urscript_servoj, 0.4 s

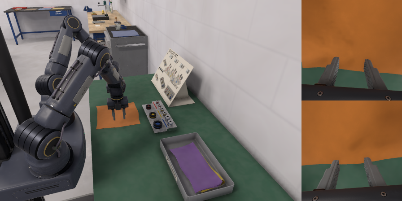R joints -46 66 4 85 -24 47 -18, 368 171 913, 1 0 -100, 100 -9 1, 44. L joints 45 32 25 113 -52 41 -79, 386 360 912, 1 0 -100, -100 10 -1, 44. Torso joints 594. Base. Camera 258 -803 1596, 25 82 -51, 96 -29 0
servoj([-0.8032, 1.1511, 0.0659, 1.4815, -0.4147, 0.8135, -0.3102]) # right
rq_move(152) # right
servoj([0.7808, 0.5552, 0.4323, 1.9718, -0.9016, 0.7101, -1.3737]) # left
rq_move(152) # left
set_torso([0.594])
set_base([0.000, 0.000, 0.0000])

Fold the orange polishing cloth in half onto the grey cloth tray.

servoj([-0.8250, 1.1966, 0.0659, 1.4588, -0.4137, 0.7929, -0.2869]) # right
servoj([0.8333, 0.5800, 0.4360, 1.9760, -0.9512, 0.6846, -1.3738]) # left
set_base([0.000, 0.000, 0.0001])
